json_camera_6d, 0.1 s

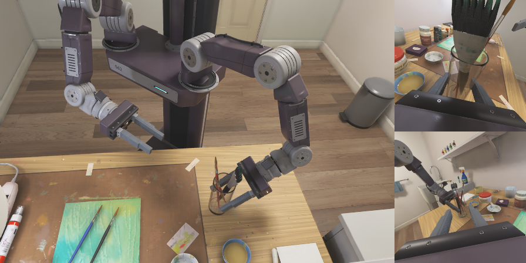R -124 30 744, 84 54 -9, -48 63 -61, 47. L 67 198 784, -84 53 12, -37 -72 59, 61. Camera 796, 8 -66 -75
{"right": {"position": [-0.124, 0.030, 0.744], "rotation": [0.276, -0.555, -0.785, -0.476, 0.631, -0.613], "gripper": 0.047}, "left": {"position": [0.067, 0.198, 0.784], "rotation": [-0.397, -0.453, -0.798, -0.369, -0.717, 0.591], "gripper": 0.061}}

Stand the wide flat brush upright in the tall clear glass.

{"right": {"position": [-0.124, 0.030, 0.744], "rotation": [0.275, -0.555, -0.785, -0.476, 0.631, -0.613], "gripper": 0.047}, "left": {"position": [0.114, 0.209, 0.777], "rotation": [-0.357, -0.392, -0.848, -0.524, -0.667, 0.530], "gripper": 0.051}}
